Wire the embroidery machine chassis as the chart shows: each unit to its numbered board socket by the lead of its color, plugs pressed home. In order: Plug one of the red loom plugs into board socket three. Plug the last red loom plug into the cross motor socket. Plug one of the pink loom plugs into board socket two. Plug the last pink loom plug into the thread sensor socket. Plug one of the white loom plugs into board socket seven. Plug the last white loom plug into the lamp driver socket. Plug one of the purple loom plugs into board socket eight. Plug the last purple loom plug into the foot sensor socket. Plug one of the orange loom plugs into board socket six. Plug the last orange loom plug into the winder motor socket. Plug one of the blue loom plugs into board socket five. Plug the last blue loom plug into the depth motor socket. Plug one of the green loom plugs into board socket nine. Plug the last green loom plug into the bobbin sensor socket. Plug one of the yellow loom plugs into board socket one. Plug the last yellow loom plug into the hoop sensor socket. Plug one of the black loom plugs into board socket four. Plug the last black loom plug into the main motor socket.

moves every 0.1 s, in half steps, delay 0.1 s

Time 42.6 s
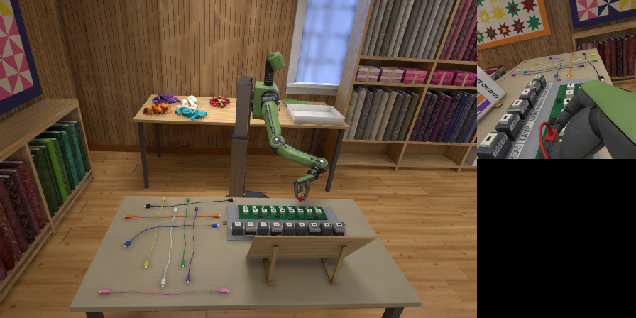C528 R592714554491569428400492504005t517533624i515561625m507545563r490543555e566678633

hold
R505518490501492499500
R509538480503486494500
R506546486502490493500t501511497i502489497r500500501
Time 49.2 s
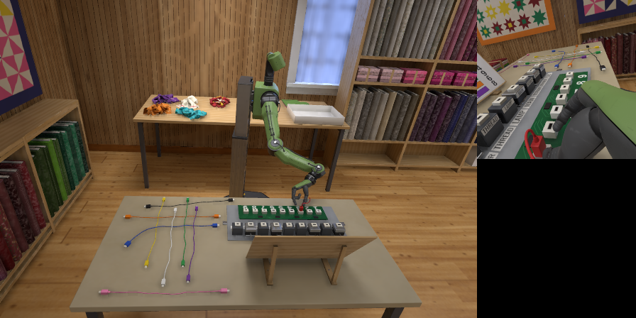C528 R592724558494568427401489498014t515527625i516568625m506544573r490540566e562683635

R532470569490466510500
R557482572497460500500i500501500
R563490570502462496500
R556492563504466493500
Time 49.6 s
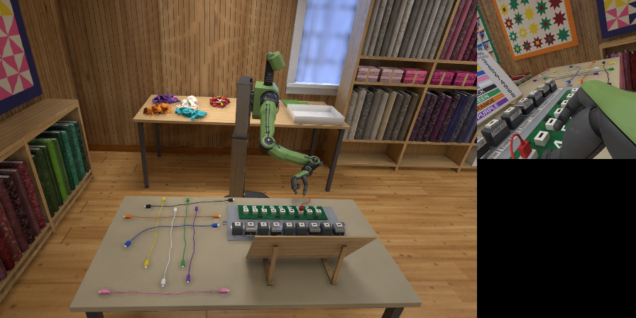C528 R596717572505561421404480479018t515524625i515570625m506544574r490540566e550680633

R542494551504474493500
R525498529503484497500
hold
hold
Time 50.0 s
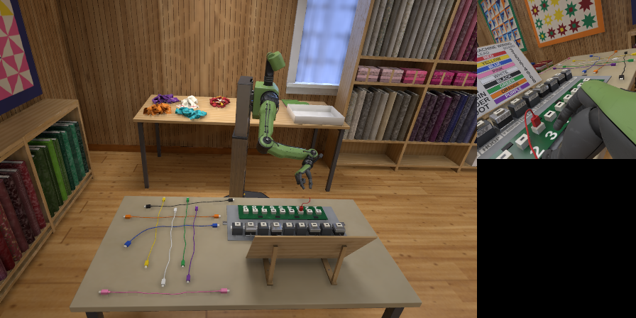C528 R606716583522562425410484460018t515524625i515570625m506544574r490540566e547679633

hold
hold
hold
B497500503
B489500510
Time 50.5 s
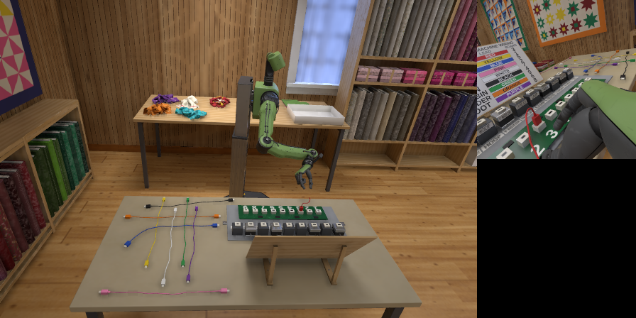C528 R606716583523563425410484459018t515524625i515570625m506544574r490540566e547679633

B477500520
B465499530
R496496501 B454498540
B446498546
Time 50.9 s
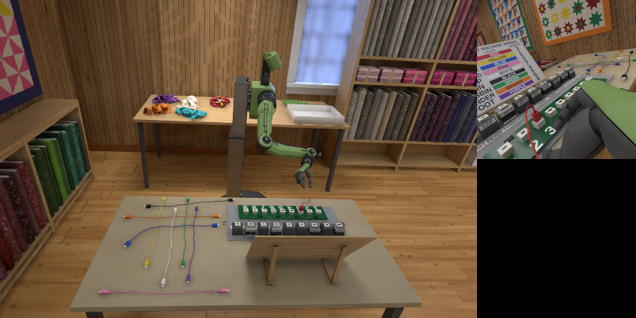C528 R607716587526563427412484455018t515524625i515570625m506544574r490540566e545679634

R499498501 B441497550
B437497554
R501500501 B435497555
B437497553
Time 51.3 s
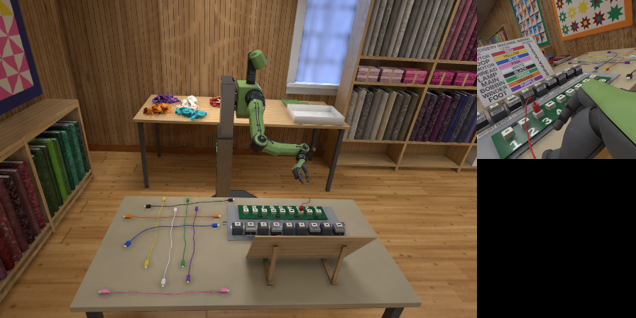C528 R606716600538563432420484442018t515524625i515570625m506544574r490540566e538679637

B441497551
R503502500500500500500 B448498544
B456498537
R501502499 B466499530
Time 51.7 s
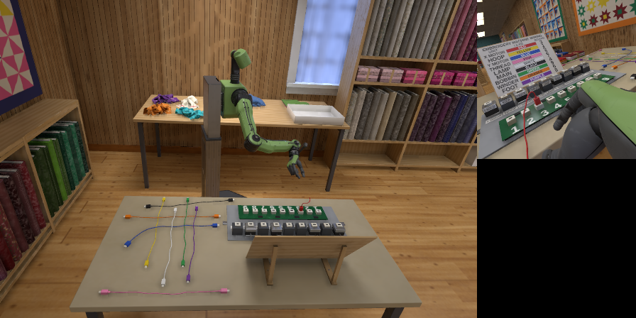C528 R602715612548563438430485430018t515524625i515570625m506544574r490540566e529679638

B477499519
B489499508
R503502500
R503502500
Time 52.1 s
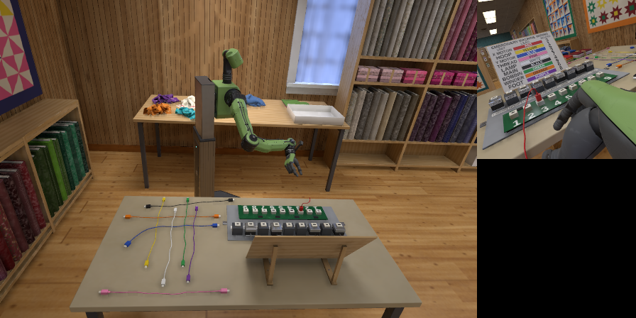C528 R600715616552563442435485426018t515524625i515570625m506544574r490540566e526679638

hold
hold
B500500500
R500506500e500506500
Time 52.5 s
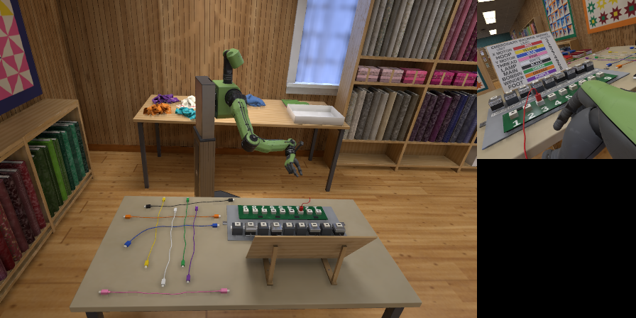C528 R600716616551563441435484426018t515524625i515570625m506544574r490540566e526679638

R501520501e500520500
R500536500e500536500
R500548500e499544501
R501552501e499548501
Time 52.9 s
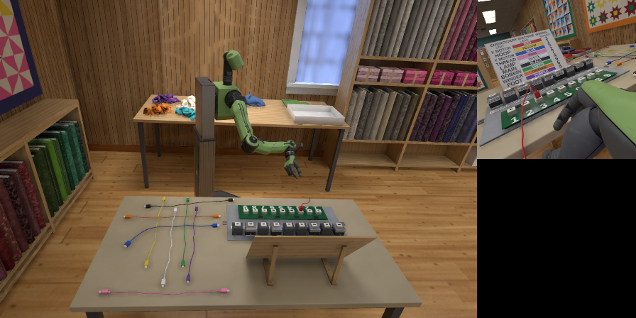C528 R600720616551563441435484426018t515524625i515570625m506544574r490540566e526683638

R501552501e499548501
R501546501e500544500
R501544501e500544500
R501544501e500544500
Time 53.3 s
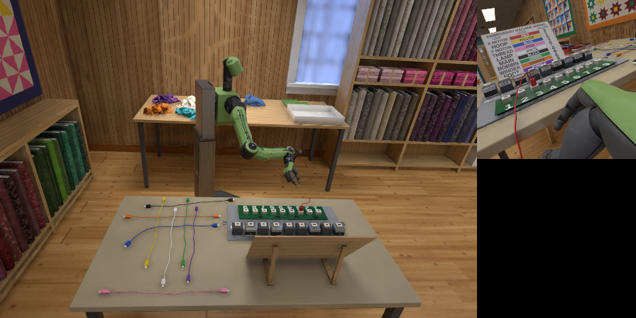C528 R600731616551563442435485426018t515524625i515570625m506544574r490540566e525694638

R501538501e501542499
R501524501e503532497
hold
hold
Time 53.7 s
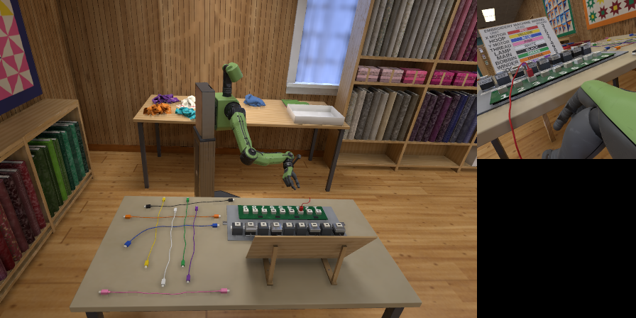C528 R600739616551563441435484426018t515524625i515570625m506544574r490540566e526703638

hold
hold
hold
R500532497504492502500
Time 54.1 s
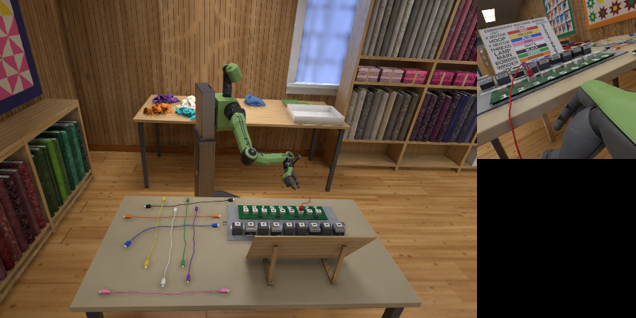C528 R600739616551563441435484426018t515524625i515570625m506544574r490540566e526702638

R502564496510484505500
R497588494514480506500
R490604493517476506500
R482614487517470506500
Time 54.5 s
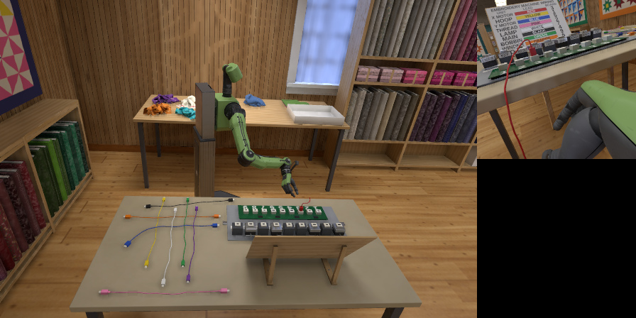C528 R600754615555569453444488418018t515524625i515570625m506544574r490540566e522705638

R475612479517466509500
R472590458511462512500
R472562435504458516500
R481532422498454516500
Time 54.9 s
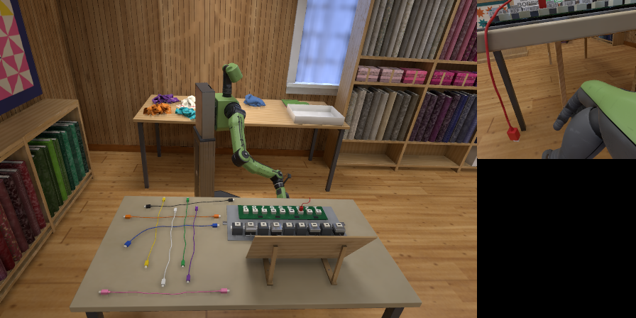C528 R595775608559576475469493405018t515524625i515570625m506544574r490540566e513705636

R491512420497454517500
R498518436504462513500
R497534456513472505500
R496546479519484496500
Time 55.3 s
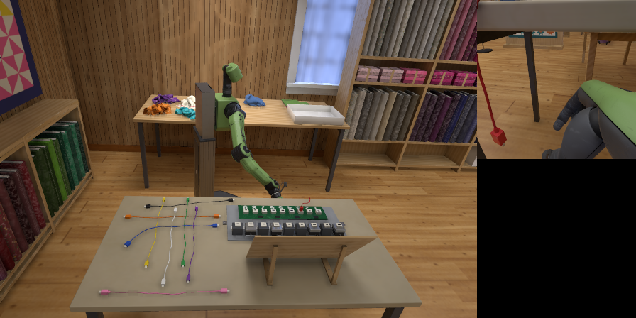C528 R593781593556583494500493400018t515524625i515570625m506544574r490540566e513694631

R497548497519490493500
R500530506511496495500
R501510504
hold
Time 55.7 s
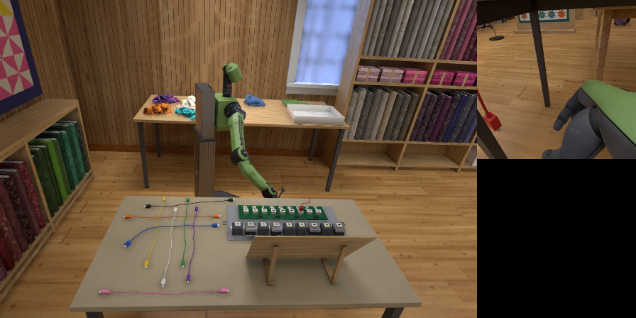C528 R592789593559581506506503400018t515524625i515570625m506544574r490540566e511702634

R500500500500500500500
hold
hold
R531492509490518498500
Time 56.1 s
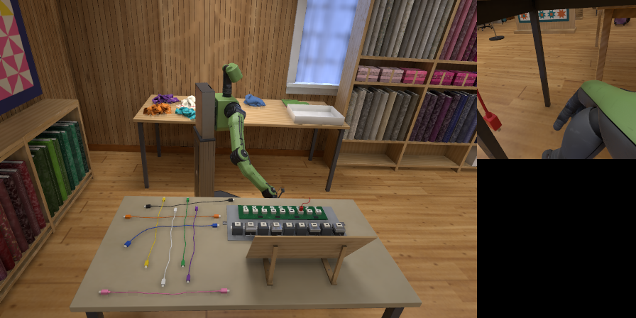C528 R593789593559581506506503400018t515524625i515570625m506544574r490540566e511702634

R565486516483536499500
R580486521489538502500
R577486518494528505500
R545488510498516504500
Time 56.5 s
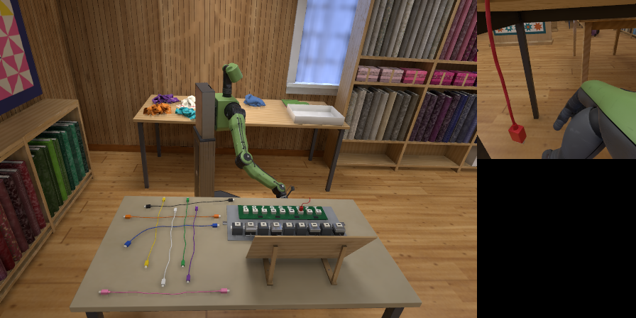C528 R606787595557581487484495401018t515524625i515570625m506544574r490540566e518711641

R514494503
hold
hold
R517498498500500500500
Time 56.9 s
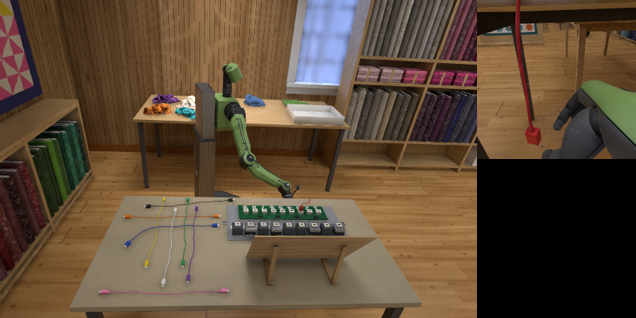C528 R609786596555582484479495402018t515524625i515570625m506544574r490540566e525715646

R531496495501500501500
R533498494
R527498494503500500500
hold
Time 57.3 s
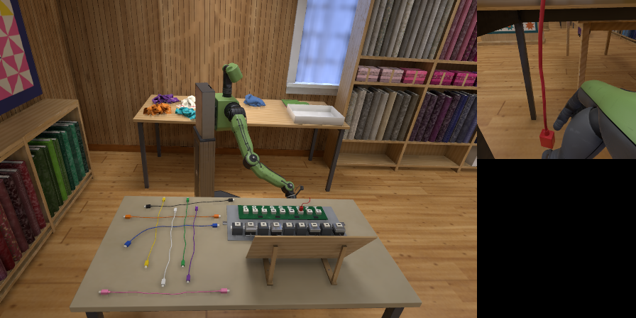C528 R615785595555582485480496402018t515524625i515570625m506544574r490540566e530716649

R503498500
hold
Rt500505500i500496500
Rt500506500i500495500
R500500500t500506500i500495500
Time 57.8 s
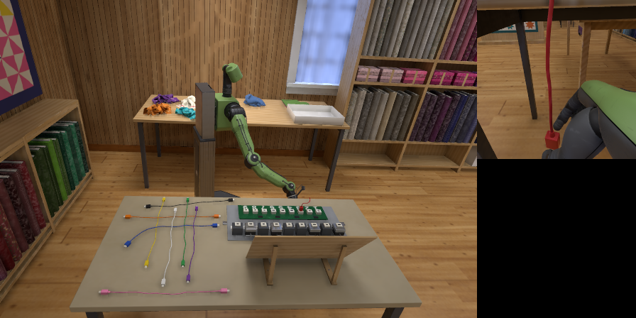C528 R616785595555582485480496402017t515525625i515569625m506544574r490540566e532716650

Rt500505500i500495500
R500500500t500504500i500495500
Rt500505500i500495500
Rt500505500i500495500
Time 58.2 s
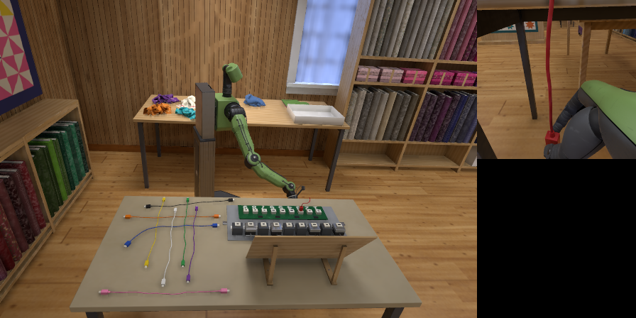C528 R617785594555582486480496402007t515532625i515563626m506544574r490540566e533716650

Rt500505500i501495500
Rt500501499i500498499
Rt500506498i501493498m500500499r500500499
Rt501511496i502489496m500500497r500500497
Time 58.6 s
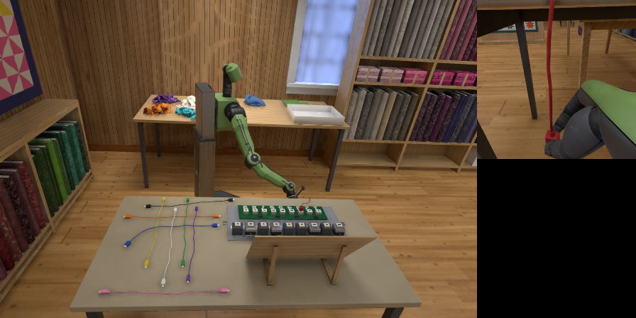C528 R617785594555582486480496402002t515534625i516560626m506544574r490540566e533716650

Rt501514495i502487495
Rm500500497r500500497
Rt502514496m500500497r500500497
Rm500500497
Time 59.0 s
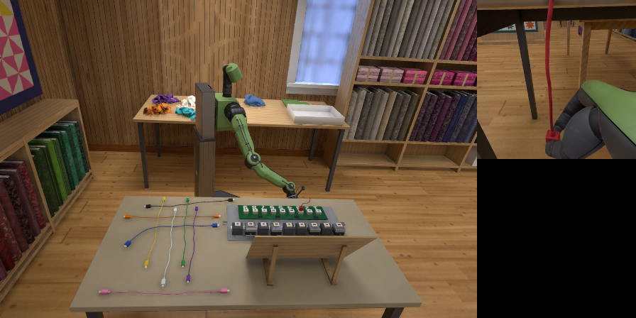C528 R617785594555582486480496402001t515536624i516558625m506544571r490540563e533716650

Rm500500497r500500497
hold
R500498506i502487496m500500497r500501497
R499490525
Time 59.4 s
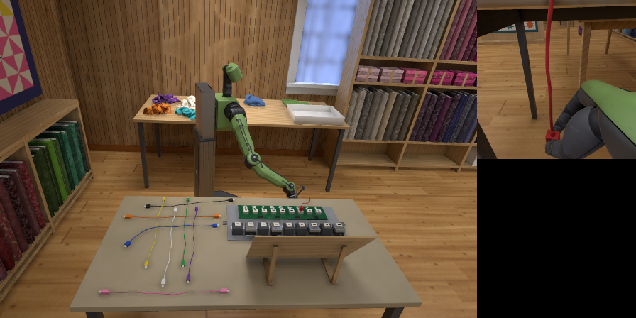C528 R617785594555582486480496402001t515536624i516559625m506544567r490540560e533716650

R496476545496498501500
R480452538487490507500m500500497r500501498
R468430519476482512500
R465422500468472519500
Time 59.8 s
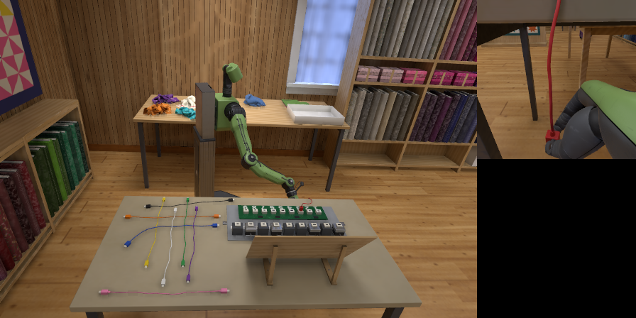C528 R615780601554583483483491402001t515536624i516559626m506545565r490541557e526714645

R469426493465464524500
R477440505468460527500
R485456519471460527500
R489474527478466526500
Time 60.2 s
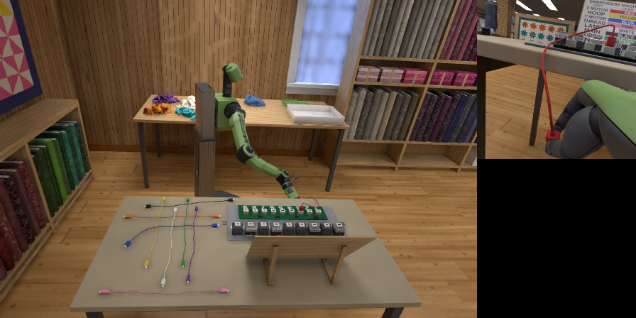C528 R607764601545585475510467406001t515536624i516559626m507545563r490542556e520694632

R491488528484474521500
R494498520493486513500
hold
hold
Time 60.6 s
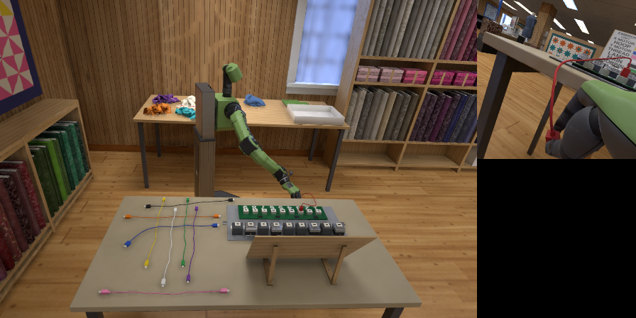C528 R605760606537588472534459415001t515536624i516559626m507545563r490542556e524681628

hold
hold
hold
hold
R499498499
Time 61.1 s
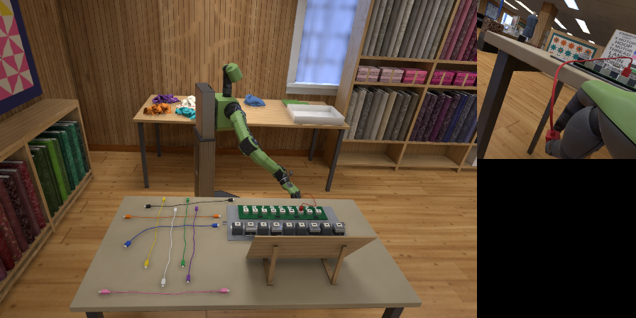C528 R605761606537589472534459415001t515536624i516559626m507545563r490542556e523681629

hold
hold
R500500500
hold
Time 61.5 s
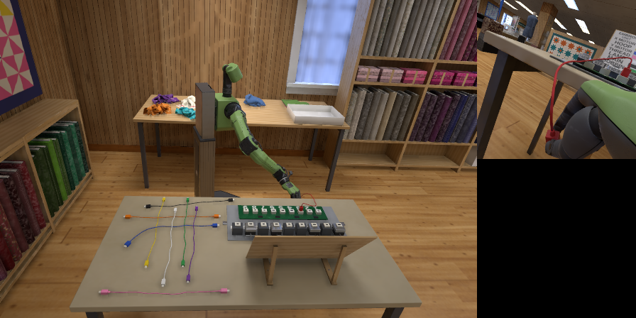C528 R605761606537588472534459415001t515536624i516559626m507545563r490542556e524681628

R500498500
R500490500e500490500
R500482500e500482500
R500472500e500472500
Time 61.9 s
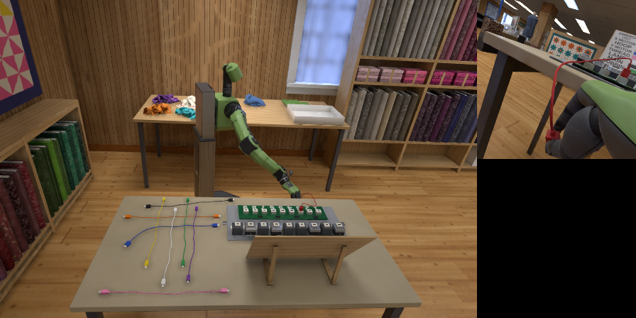C528 R605759606537589472534459415001t515536624i516559626m507545563r490542556e523680628

R499466501e501466499
R499458501e503456500
R500450500e506446500
R500444500e511438500
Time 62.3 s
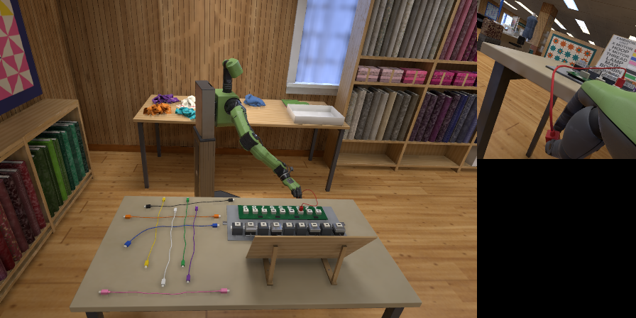C528 R605751606537588472534459415001t515536624i516559626m507545563r490542556e523673628

R500444500e511440500
R500448500e506448500
R500452500e500454500
R499452501503500503500e503452500
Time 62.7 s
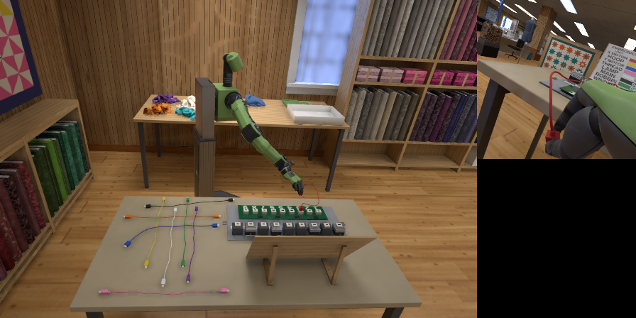C528 R605740606538588471533458416001t515536624i516559626m507545563r490542556e525660628

R499452501e503452500
R501452501e500454500
R500452500e500456500
R500452500e500454500
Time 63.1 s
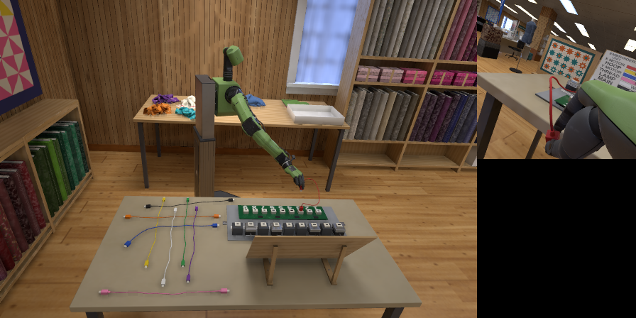C528 R605730606538588472534458416001t515536624i516559626m507545563r490542556e525650628

R499452501e503454500
R499452501e503454500
R500452500e501454499
R500452500e500456500
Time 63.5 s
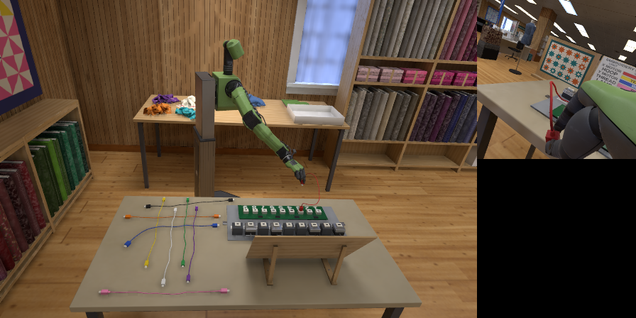C528 R605720606538588472534458416001t515536624i516559626m507545563r490542556e525640628

R499454499e500458500
R497452500e503454500
R499450501e503452500
R500452500e503454500
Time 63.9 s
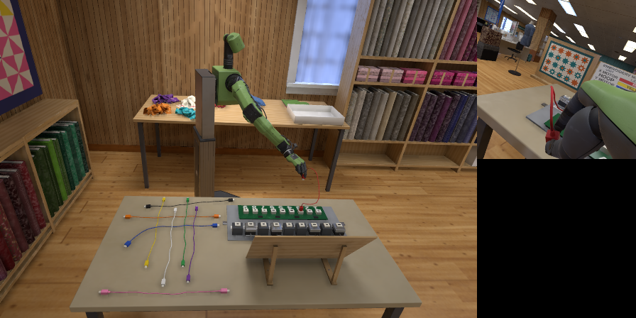C528 R605710606538588471534458416001t515536624i516559626m507545563r490542556e525630628

R500454500e500458500
R500454500e500458500
R499452501e500456500
R499452501e500456500
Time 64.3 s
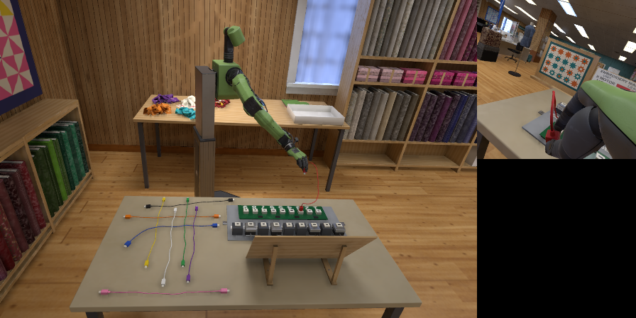C528 R605700606538588472534458416001t515536624i516559626m507545563r490542556e525621628

R500458500e497462500
R500466500e490474501
R497474500e493480501
R500482500e500484500
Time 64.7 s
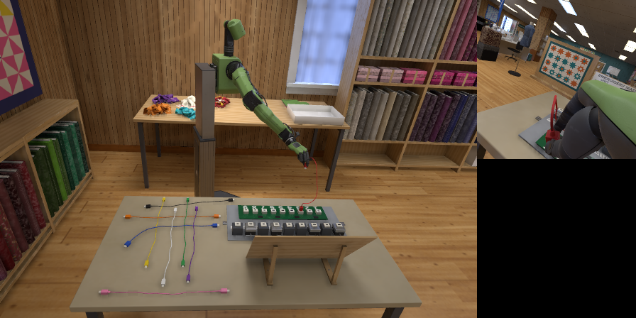C528 R605692606537589473534459415001t515536624i516559626m507545563r490542556e524613628

hold
hold
R500500500
hold
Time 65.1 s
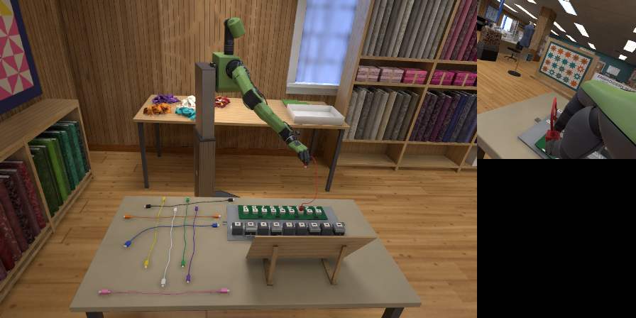C528 R605691606537589472534459415001t515536624i516559626m507545563r490542556e523611628

hold
hold
B504500492
B511500477
R500500500 B519499460
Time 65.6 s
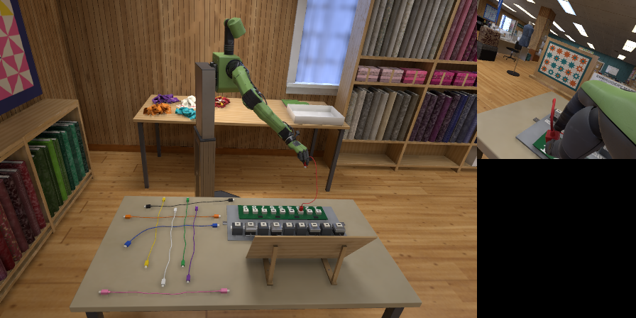C528 R603690604537589472532459415001t515536624i516559626m507545563r490542556e523611628

R501502499 B525499446
B529498438
R500500500 B530498434
B530498436
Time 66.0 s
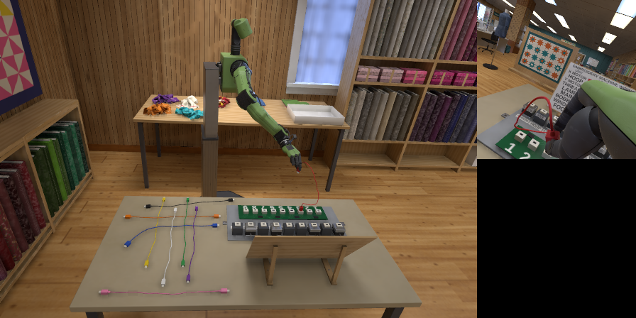C528 R589691587531589466518459410001t515536624i516559626m507545563r490542556e515610624

R499498499 B527499444
B521499456
R501498501 B514499470
B507500486
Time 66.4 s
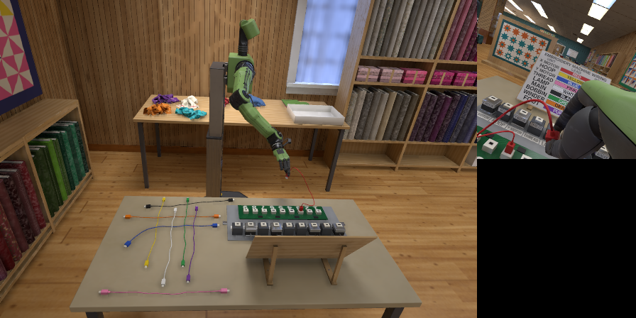C528 R573691573526589461503459409001t515536624i516559626m507545563r490542556e505610622

R500498503 B505500495
B509500494
B517500487
B526499482
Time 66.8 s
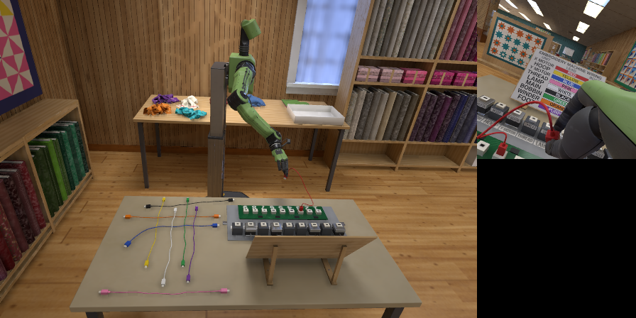C528 R572690571525589461501459409001t515536624i516559626m507545563r490542556e504611621

B533499476
R503502500 B540499473
R500500500t503513496r500501500 B546499469
B552498464
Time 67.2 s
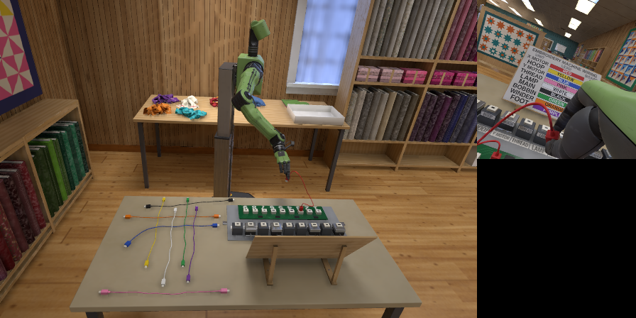C528 R574691565522589459494459409001t515536624i516559626m507545563r490542556e509611620

B557498459
B562497457
B565497455
B567497453
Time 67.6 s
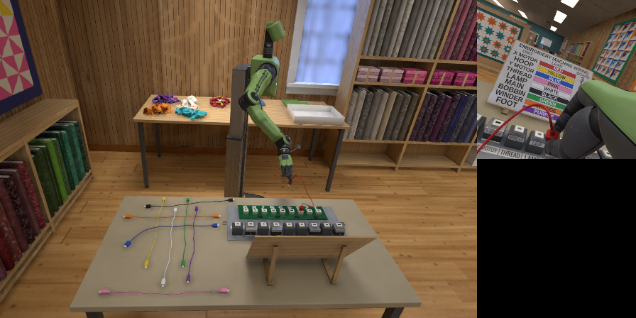C528 R575691554516589457482459410001t516536624i516559626m507545563r490543556e519610617

B569497452
R497500500 B570496451
B570496450
R500500500 B570497452
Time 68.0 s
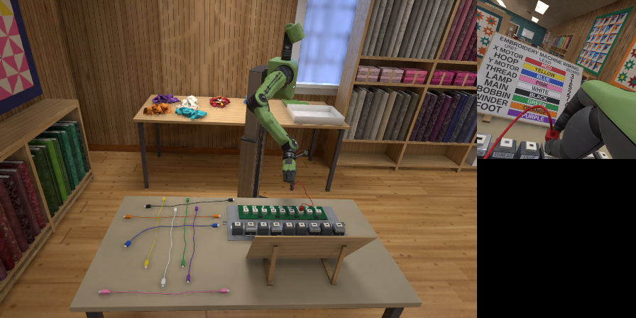C528 R575691540509589454467459415001t516536624i516559626m507545563r490543556e531610611

B569497454
B566497454
B563497455
B558497459
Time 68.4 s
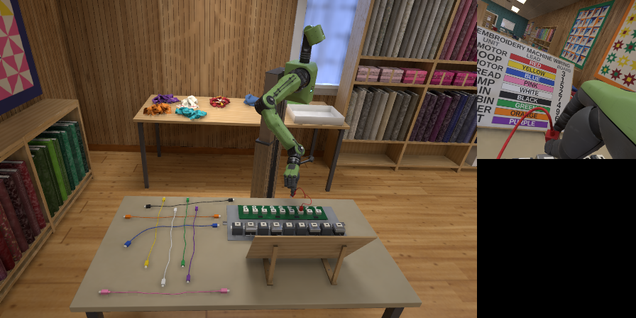C528 R575691529503589454457459420001t516536624i516559626m507545563r490543556e539610606

B553498463
B548498468
R500498500 B542498471
Rt501513496 B535499476
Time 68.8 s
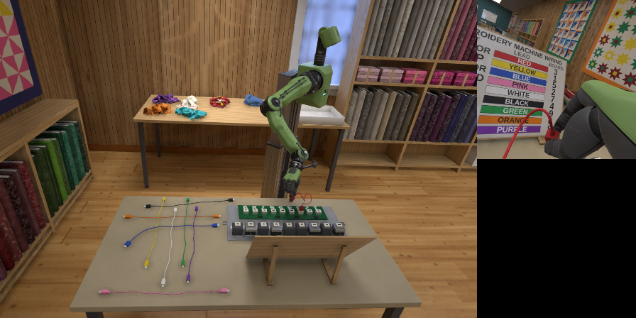C528 R572691520497589454448459425001t516536624i516559626m507545563r490543556e546610600

B528499483
R501498501 B520499487
B512499491
B504499497
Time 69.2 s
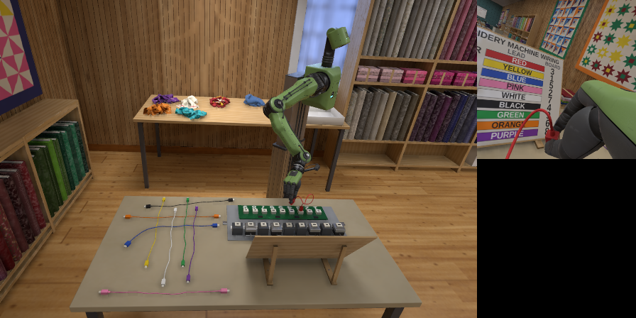C528 R572691514495589454444459428001t516536624i516559626m507545563r490543556e549611597

B498499507
B492499521
B487499535
R503498500 B483499547
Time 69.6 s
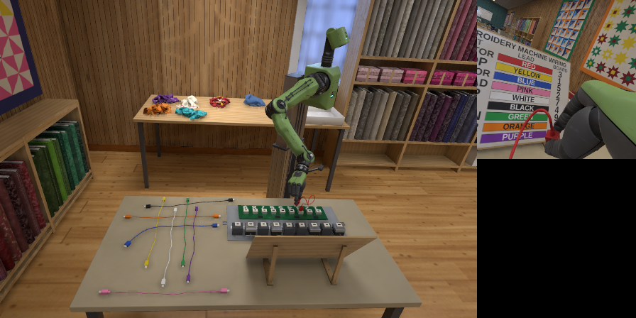C528 R579691513498589454448459425001t516536624i516559626m507545563r490543556e552611595

B480498557
R501498501 B479498563
B478498564
R501500501 B479498562
